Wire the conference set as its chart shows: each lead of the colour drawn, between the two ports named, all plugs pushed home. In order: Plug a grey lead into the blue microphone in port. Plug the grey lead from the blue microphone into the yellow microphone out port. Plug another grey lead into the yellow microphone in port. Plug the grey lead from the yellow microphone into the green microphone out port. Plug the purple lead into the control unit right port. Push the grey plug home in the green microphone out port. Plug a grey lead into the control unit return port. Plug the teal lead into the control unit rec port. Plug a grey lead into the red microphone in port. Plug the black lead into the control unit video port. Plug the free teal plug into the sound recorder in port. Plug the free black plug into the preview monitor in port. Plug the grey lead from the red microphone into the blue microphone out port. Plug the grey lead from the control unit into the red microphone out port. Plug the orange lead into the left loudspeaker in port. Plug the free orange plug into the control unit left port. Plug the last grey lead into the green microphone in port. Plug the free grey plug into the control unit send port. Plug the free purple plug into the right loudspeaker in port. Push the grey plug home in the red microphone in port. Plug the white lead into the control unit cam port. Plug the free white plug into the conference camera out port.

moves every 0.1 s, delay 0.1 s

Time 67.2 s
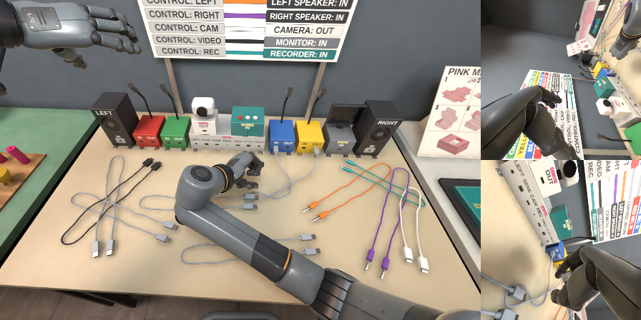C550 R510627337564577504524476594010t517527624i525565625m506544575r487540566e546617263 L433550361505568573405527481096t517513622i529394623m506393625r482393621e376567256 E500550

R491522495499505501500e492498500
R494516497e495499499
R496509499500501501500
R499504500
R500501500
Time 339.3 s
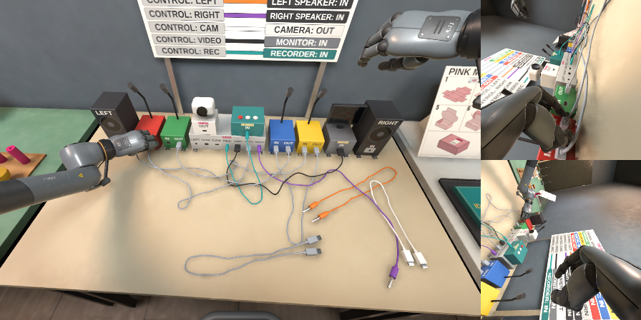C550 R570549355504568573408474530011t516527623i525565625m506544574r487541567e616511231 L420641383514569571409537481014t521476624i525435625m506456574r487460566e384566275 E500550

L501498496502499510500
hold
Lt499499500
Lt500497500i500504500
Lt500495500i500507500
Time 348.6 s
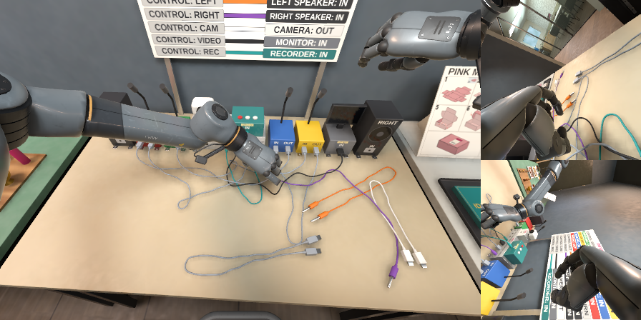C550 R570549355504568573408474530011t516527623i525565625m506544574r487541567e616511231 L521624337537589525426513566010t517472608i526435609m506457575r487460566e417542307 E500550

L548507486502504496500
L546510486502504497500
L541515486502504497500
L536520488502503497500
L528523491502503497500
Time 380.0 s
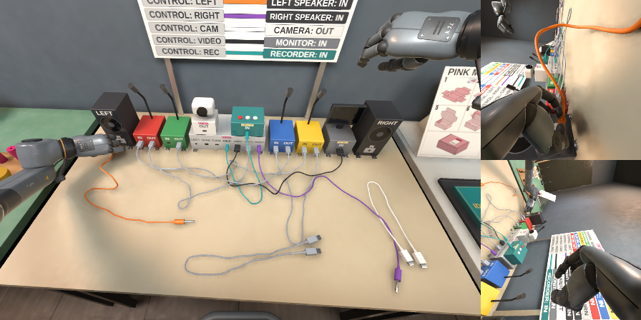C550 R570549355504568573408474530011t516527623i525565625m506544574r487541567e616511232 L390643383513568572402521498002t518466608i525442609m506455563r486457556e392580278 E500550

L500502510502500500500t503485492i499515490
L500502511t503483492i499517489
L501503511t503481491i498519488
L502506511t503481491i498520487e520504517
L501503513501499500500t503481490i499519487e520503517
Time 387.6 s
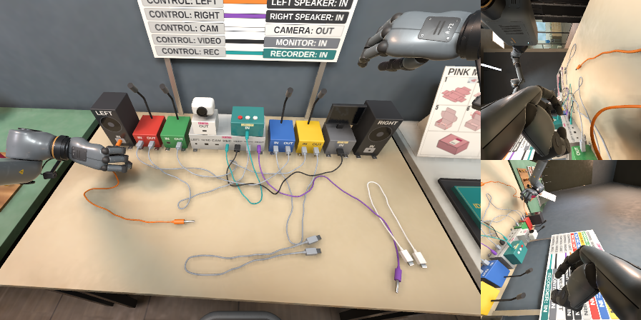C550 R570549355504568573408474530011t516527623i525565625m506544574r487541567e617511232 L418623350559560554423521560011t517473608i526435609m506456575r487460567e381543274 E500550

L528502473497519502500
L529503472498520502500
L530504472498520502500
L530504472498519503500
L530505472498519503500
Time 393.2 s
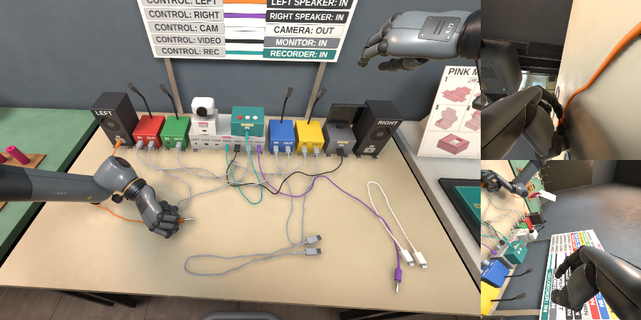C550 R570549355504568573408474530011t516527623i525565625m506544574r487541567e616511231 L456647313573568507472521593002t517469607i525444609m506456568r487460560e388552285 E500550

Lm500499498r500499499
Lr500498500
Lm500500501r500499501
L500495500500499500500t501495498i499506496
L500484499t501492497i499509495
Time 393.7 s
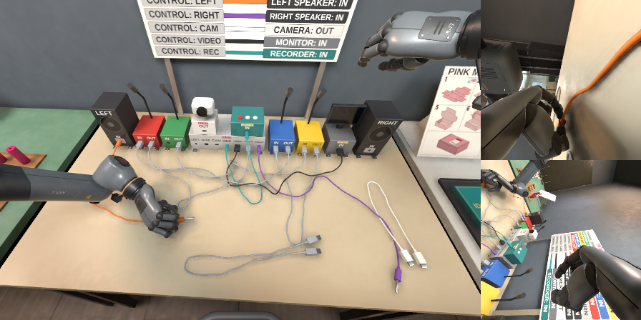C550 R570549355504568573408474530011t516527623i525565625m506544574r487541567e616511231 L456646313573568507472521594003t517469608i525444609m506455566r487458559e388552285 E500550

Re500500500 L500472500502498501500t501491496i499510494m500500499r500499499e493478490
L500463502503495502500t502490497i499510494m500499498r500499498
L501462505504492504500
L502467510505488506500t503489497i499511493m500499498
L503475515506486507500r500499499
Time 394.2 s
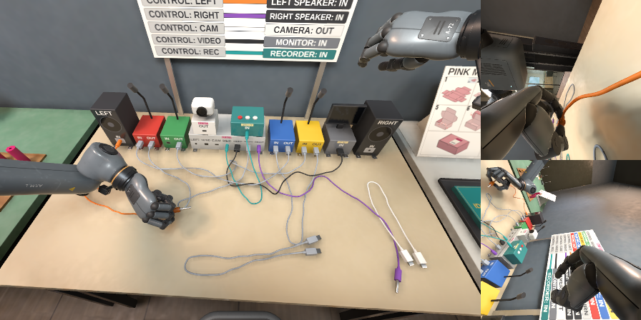C550 R570549355504568573408474530011t516527623i525565625m506544574r487541567e616511232 L456631314569570516463516592002t516468607i525445609m506455565r487458558e383540277 E500550

L503481517506485508500t503491497i499511493m500500499
L503485518505484508500
L503488519505484507500
L503490519504484506500
L503491520503483506500t503490496i499512492
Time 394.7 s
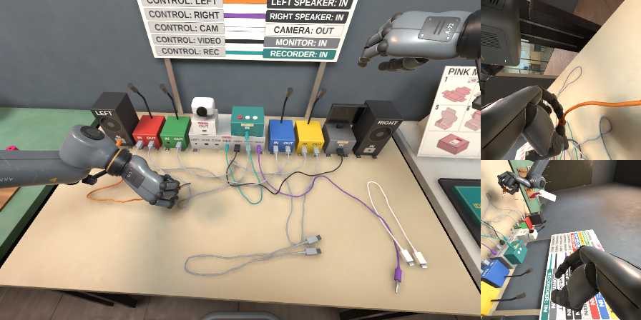C550 R570549355504568573408474530011t516527623i525565625m506544574r487541567e616511232 L457622325550577541438499578002t516468608i525445610m506455563r486457557e380533268 E500550

L503494522502482505500t503488495i499514490
L503496523501482503500t504486494i499515489
L503499524500481500500t504484492i499517487
L502502524500481498500t504482492i498519486
L501505524501482497500t505480490i499520484
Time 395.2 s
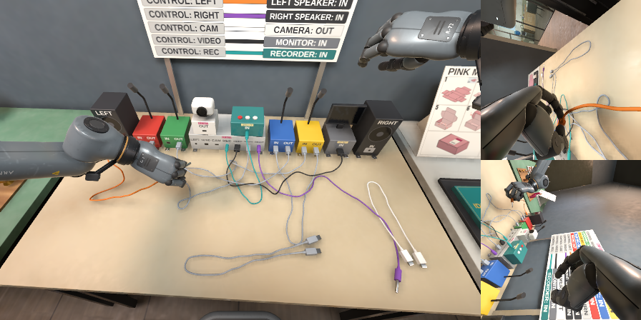C550 R570549355504568573408474530011t516527623i525565625m506544574r487541567e616511232 L458619338527579556416491553002t516468607i525445610m506455563r486457557e380531269 E500550

L501508524501483495500
L502511524501483493500
L501514524501483491500
L500516523502484491500
L500517521503485491500
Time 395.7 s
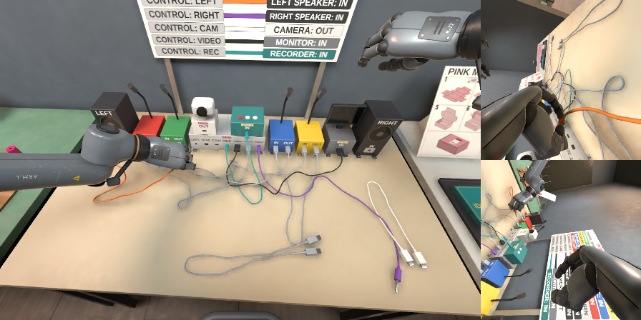C550 R570549355504568573408474530011t516527623i525565625m506544574r487541567e616511231 L459624352515576563402501522002t516468607i525445610m506455563r486457557e380541272 E500550

L501518522504485490500
L500519523505485489500
L498521524505486491500
L498523523504490494500
L500522520503494497500
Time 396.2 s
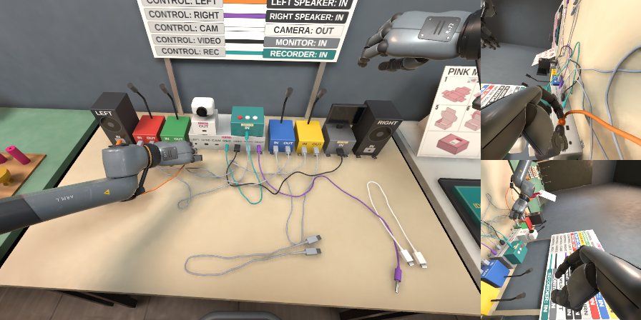C550 R570549355504568573408474530011t516527623i525565625m506544574r487541567e616511232 L460634365510570570402518496002t516468607i525445610m506455563r486457557e381570268 E500550

L501518516
R500500500 L500513511
L500507506t506482492
L500504502t505487495i499516488m500500499r500500499
L500501501t505491497i499512491
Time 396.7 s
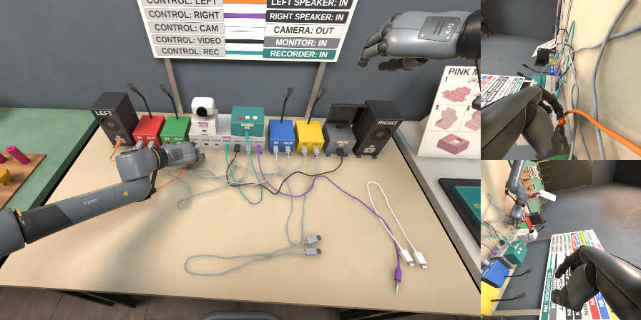C550 R570549355504568573408474530011t516527623i525565625m506544574r487541567e616511231 L460642372508568573403521491002t516468607i525445610m506455563r486457557e387581269 E500550

Lt504492497
L501500500
Lt503491497
hold
hold
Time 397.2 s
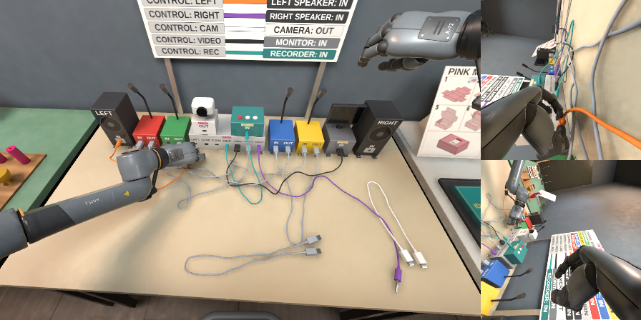C550 R570549355504568573408474530011t516527623i525565625m506544574r487541567e616511232 L460643373508568573403521491003t517469608i525445609m506455563r486457556e387582269 E500550

L503500502498501499500
L504501504497502500500
L502500505
L501500505499500500500
L501500506
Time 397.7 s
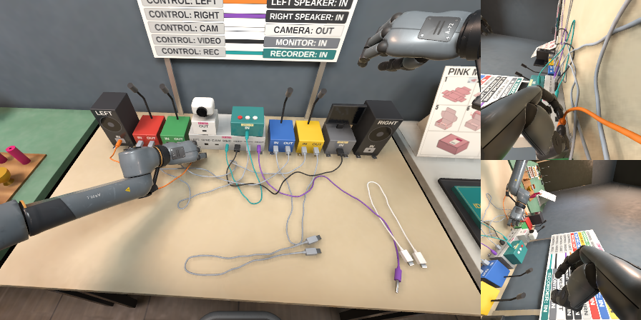C550 R570549355504568573408474530011t516527623i525565625m506544574r487541567e616511231 L461643374509570571402520492003t518469608i525445609m506455563r486457556e388579273 E500550

L500499507
L500500505
hold
L500499501
hold
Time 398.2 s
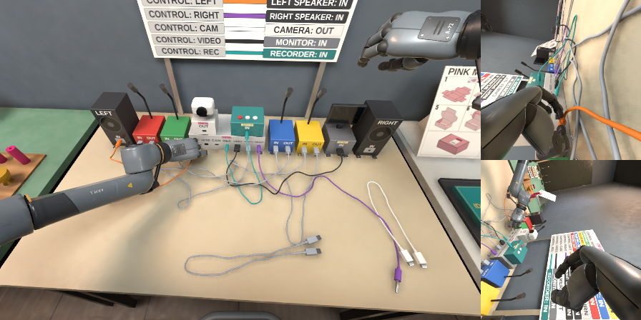C550 R570549355504568573408474530011t516527623i525565625m506544574r487541567e616511231 L461643376509570570403521492003t518469608i525445609m506455563r486457556e389578275 E500550

hold
L500500500
hold
hold
L500500503
L500500506
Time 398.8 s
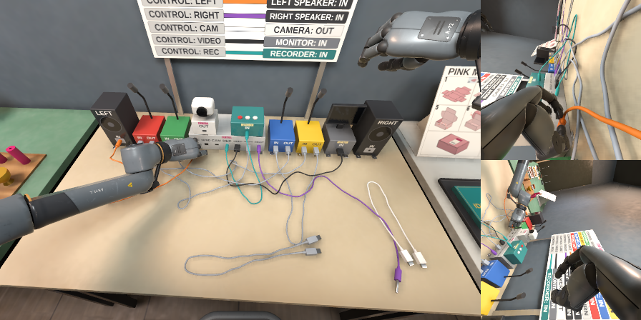C550 R570549355504568573408474530011t516527623i525565625m506544574r487541567e616511232 L461643377509570570402521492003t518469608i525445609m506455563r486457556e389578275 E500550

L500500508
L500501509t502488496i499513491m500500501r500500501
L500501511t502485494i499514490
L500502510t502483493i499516489
L500502511t502481492i499517488
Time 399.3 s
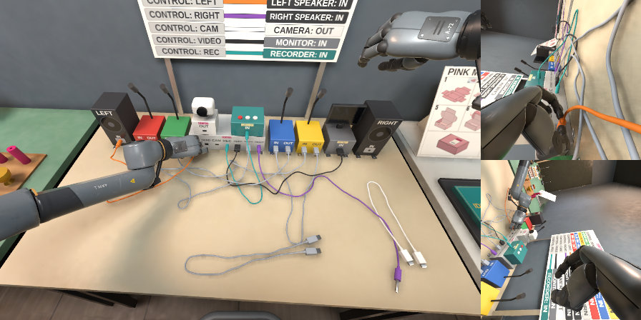C550 R570549355504568573408474530011t516527623i525565625m506544574r487541567e616511232 L462643380509570570402521492003t518470608i525445608m506455563r486457557e391578279 E500550

L500503513t503479491i499518486
L500503516t502478489i498518488
L500503517
R501502504 L501503516
L501503514
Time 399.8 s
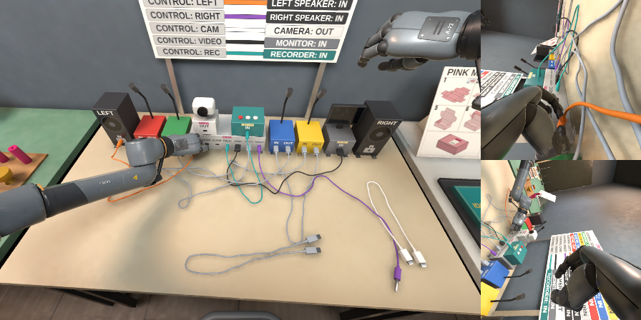C550 R570549356504568574408473529011t516527623i525565625m506544574r487541567e616511233 L462644384509570570402521492003t518470607i525445608m506455563r486457557e393578282 E500550

hold
hold
R500502504 L500501504
L500499501
L500499501
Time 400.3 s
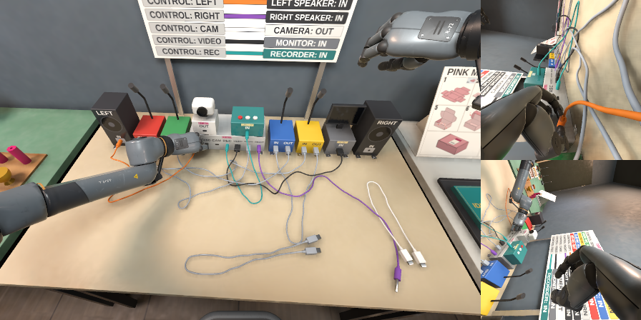C550 R570549356504568573408474529011t516527623i525565625m506544574r487541567e616511232 L462643384509570571402521492003t516469607i525446609m506455563r486457557e393578282 E500550

L501499501
hold
R500500500 L501499501
hold
Li499519485
L501499501501500500500
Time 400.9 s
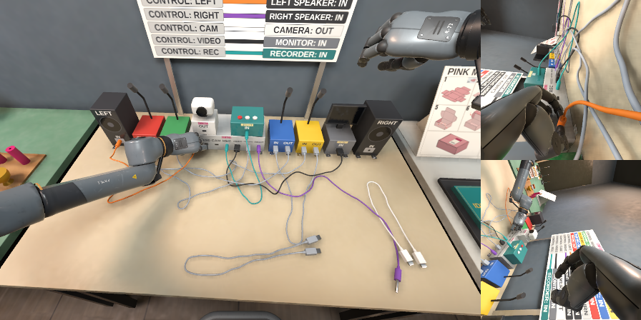C550 R570549355504568573408474530011t516527623i525565625m506544574r487541567e616511232 L462643383509570570402521492002t516469607i525445610m506455563r486457557e392577281 E500550

L502501503508501500500
L501502506514501499500
L501502508514500499500
L501503511511499500500
L501502512507500500500
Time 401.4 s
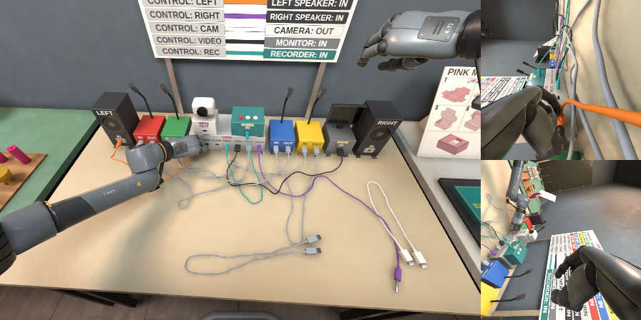C550 R570549356504568573408474529011t516527623i525565625m506544574r487541567e617511232 L462643385510559580403523496002t516469607i525445609m506455563r486457557e395589275 E500550

L501502512503500500500
L500501513i499518487
L500501513
R501502504
hold
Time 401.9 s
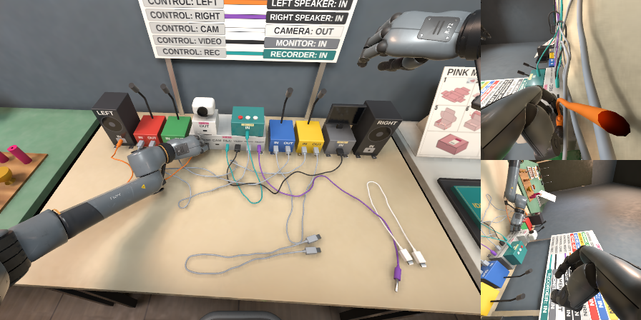C550 R570549356504568573408473529011t516527623i525565625m506544574r487541567e617511233 L462643387510554584403523497003t515469606i525445608m506455563r486457557e398593274 E500550

L500498506
L500496502
L500496502
L501496502
hold
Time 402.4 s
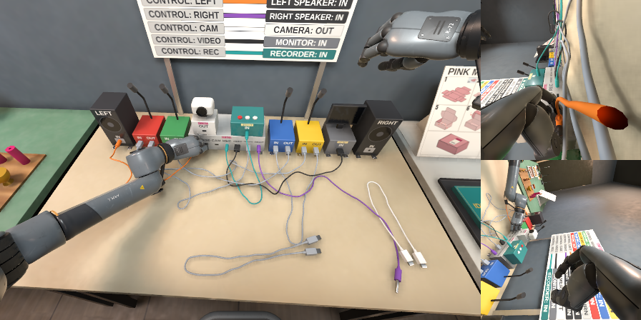C550 R570549355504568573408474530011t516527623i525565625m506544574r487541567e616511231 L462643385510554584403523496002t515468606i525445609m506455563r486457557e397593272 E500550

R500500500 L501496502
hold
hold
Lt504485493i499515490
Lt501495498i499505497
Lt500501500i500499500
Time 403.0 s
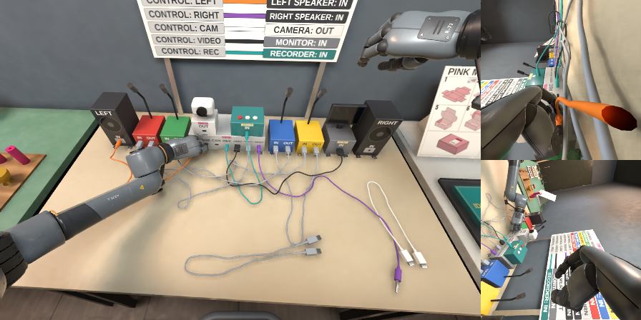C550 R570549355504568573408474530011t516527623i525565625m506544574r487541567e616511232 L462643386510554583403523497001t515468607i525445609m506455563r486457557e397592272 E500550

Lt500502500
L501497502t500502500i500498500
Lt500502500i500498500
Lt500505500i501494499m500501502r500501502
Lt501505501i500493500m500501505r500500504
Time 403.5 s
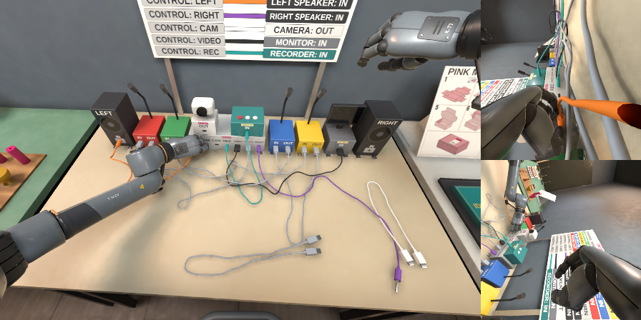C550 R570549355504568573408474530011t516527623i525565625m506544574r487541567e616511232 L462643386510554584403523497005t515471606i525443610m506455563r486457557e397592272 E500550

Lt502503501m500500506r500501506
Lt502499501i500498500m500500506r500504508
Lt501496500m500500506r500503508
L501500497m500501505r500500509
L500499492r500499506
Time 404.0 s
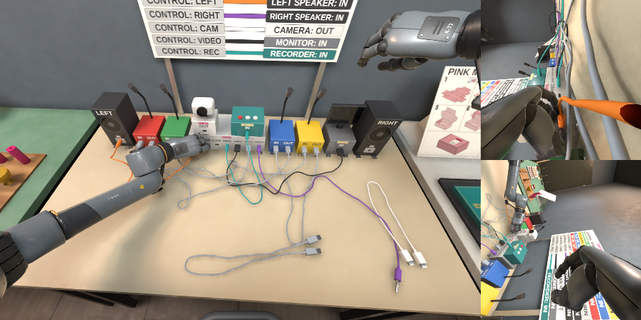C550 R570549356504568573408474530011t516527623i525565625m506544574r487541567e616511232 L462642386510553584403523497011t517473608i525437609m506456572r487461565e397592272 E500550

L499498488r500499503
L499498486t501499500r500500498
L499498488r500500497
L499499491r500500497
L500499496
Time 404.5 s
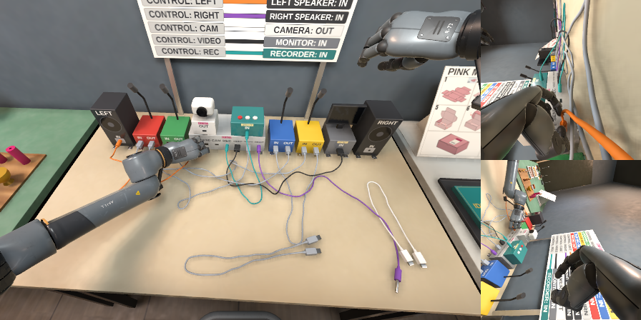C550 R570549356504568573408474529011t516527623i525565625m506544574r487541567e616511232 L462641380510554584403523497008t517471607i525437609m506457575r487460568e394593268 E500550

hold
hold
Lt500498500i500503500
Lt500496500i500505500
Li500505500
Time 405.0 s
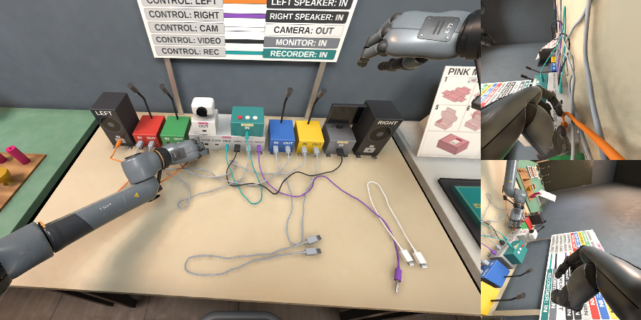C550 R570549355504568573408474530011t516527623i525565625m506544574r487541567e616511232 L462641379510554584403523497006t518470607i525438609m506457575r487460567e393593266 E500550

Lt500497500i500505500
Lt500498500i500505500
Lt500498500i500505500
Lt499497500i499506500
Lt500499499i500502498r500500499
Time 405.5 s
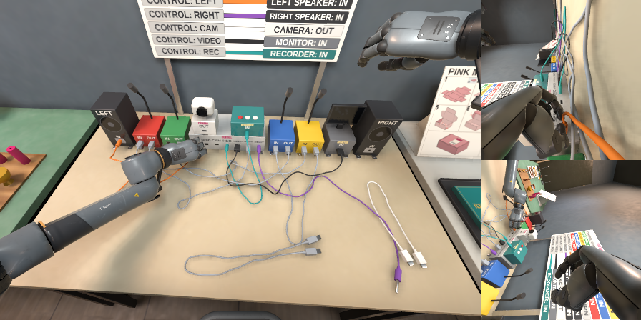C550 R570549355504568573408474530011t516527623i525565625m506544574r487541567e616511232 L462641379510554584403523497000t518466608i525446609m506457575r487460567e393593267 E500550

Lt501493496i500506495m500500498r500500498
Lt502487492i499510491m500500497r500500497
Lt502488493i499509493m500500497r500500497
Lt502485493i499512493m500500497r500500497
Lm500500497r500500497
Lt503484492i499513492m500500497r500500497
